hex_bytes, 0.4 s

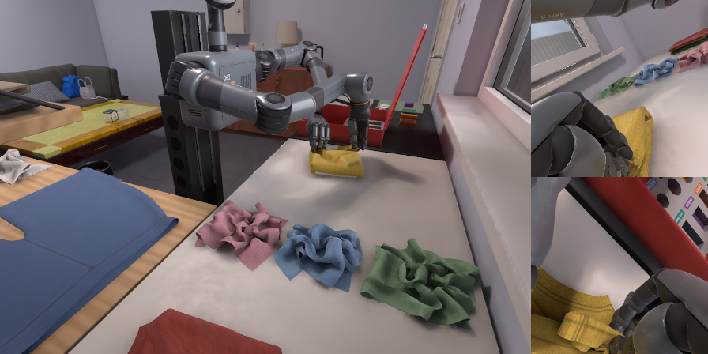R 319 390 967, -5 88 -47, 38 45 81, 0, tips 15 44 121, 24 57 124, 6 57 124, -13 53 121. L 173 396 974, -7 88 -47, -27 43 86, 0, tips 16 -46 121, 24 -57 125, 6 -58 123, -13 -53 121. Base. Camera 1199, 0 47 88, 100 0 0

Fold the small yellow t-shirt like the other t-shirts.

8087FC807800800800FBE7BA63B8E581990C87A80089B8437F485C8008017FA81C800800800FDA7C79E38E88196E08758007728447F47A57FF800800800
